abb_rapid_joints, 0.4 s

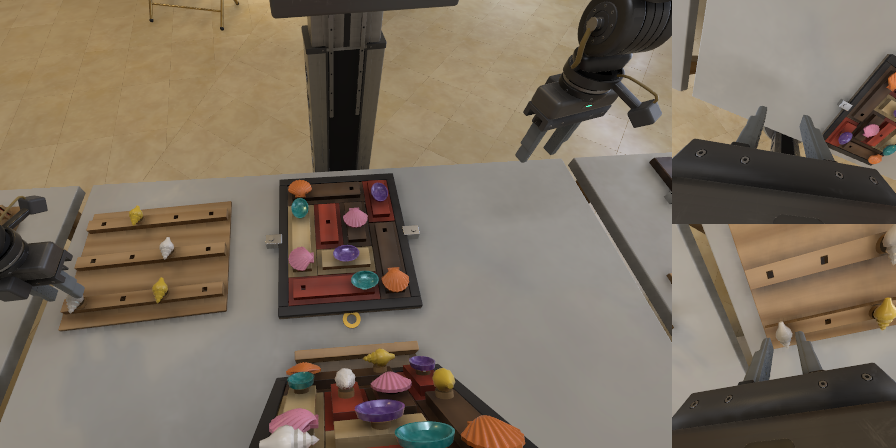R joints 93 57 -126 70 -59 12 -72, 509 -577 852, 0 0 -100, 3 100 0, 32. L joints 107 36 -113 126 -71 3 8, 430 240 981, 0 0 -100, 17 -99 0, 47. Torso joints 771. Camera 790 -165 1393, -54 9 -84, 15 99 1
T_ROB_R: MoveAbsJ [92.5,56.8,-125.6,70.0,-58.6,12.3,-72.3], vmax, fine, tool0;
T_ROB_R: g_MoveTo 32.4;
T_ROB_L: MoveAbsJ [107.1,35.9,-113.5,126.4,-71.2,3.3,8.1], vmax, fine, tool0;
T_ROB_L: g_MoveTo 47.4;
Set_torso [770.6];

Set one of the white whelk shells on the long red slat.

T_ROB_R: MoveAbsJ [88.5,55.5,-125.2,67.5,-55.5,12.4,-72.3], vmax, fine, tool0;
T_ROB_L: MoveAbsJ [107.1,35.9,-113.5,126.5,-71.2,3.3,8.2], vmax, fine, tool0;
